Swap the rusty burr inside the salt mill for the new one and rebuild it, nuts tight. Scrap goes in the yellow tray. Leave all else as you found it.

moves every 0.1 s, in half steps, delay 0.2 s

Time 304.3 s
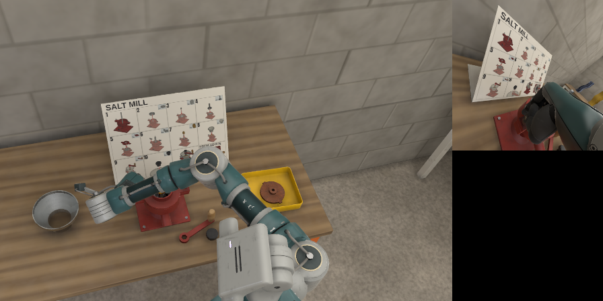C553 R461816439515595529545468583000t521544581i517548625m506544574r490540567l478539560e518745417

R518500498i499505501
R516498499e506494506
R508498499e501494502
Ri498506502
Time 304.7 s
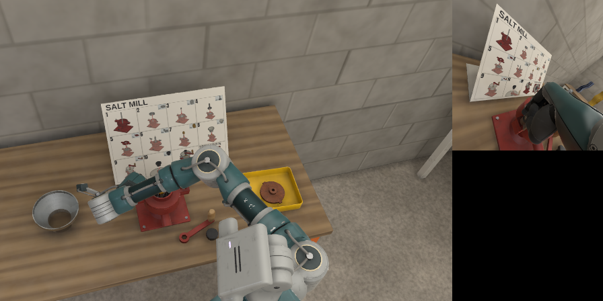C553 R463816439515595529545467583000t521544581i517548625m506544574r490540567l478539560e520745418

hold
hold
R509500495
R516500492i499500500
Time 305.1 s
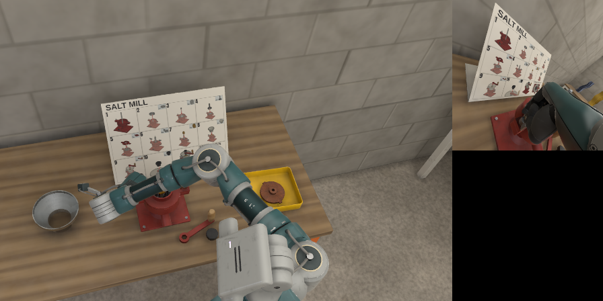C553 R464816439515595529545467583000t521544581i517552626m506544574r490540567l478539560e520744418

R514498493i500499500
hold
Ri500497499
Ri500499500
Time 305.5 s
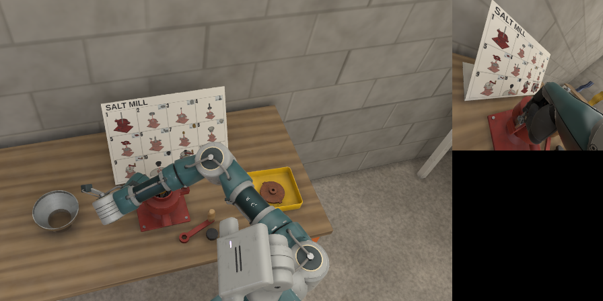C553 R466815438515595529545467583000t521544581i516553626m506544574r490540567l478539560e522744419

R499500496i500499500
hold
R498500494i500496499
hold
R498500494i500495499
Ri501493498
Ri501493498
Ri501492498
R499498492i501491497
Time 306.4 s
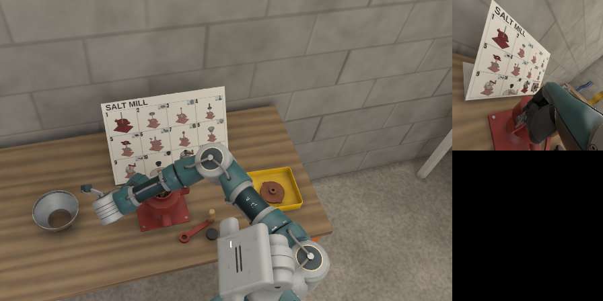C553 R466816438515595529545467583000t521544581i516554626m506544574r490540567l478539560e521744419

R505498483i501490497
R506498481
hold
R499500490i502488496
Ri502487496
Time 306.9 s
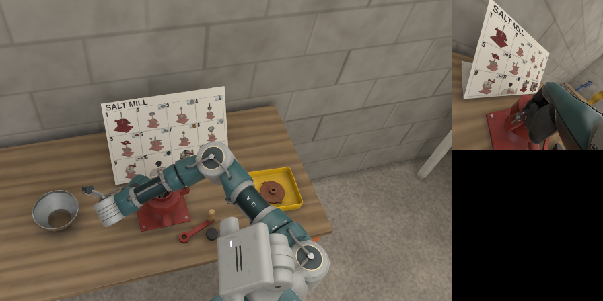C553 R467816437515594529545467583000t521544581i516553626m506544574r490540567l478539560e522744419

Ri502487495
Ri503486495
Ri502486495
Ri502486495
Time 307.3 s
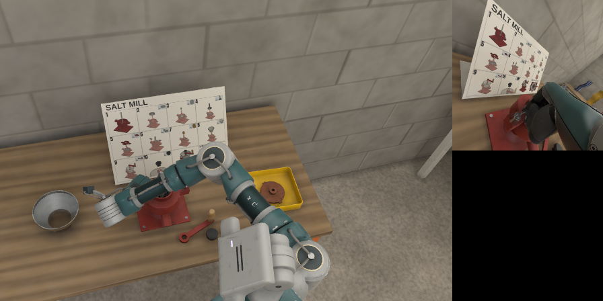C553 R468816437515594529546467583000t521544581i517550625m506544574r490540567l478539560e522744420

R492500488
R494498483i503487495
R494498483i503486494
R493498486i502485494
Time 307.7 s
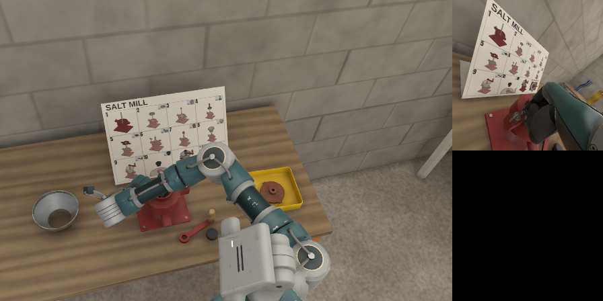C553 R468816437516594529546467583000t521544581i517550625m506544574r490540567l478539560e522744420

Ri496486494
R495500491
Ri497490495
Ri501493497
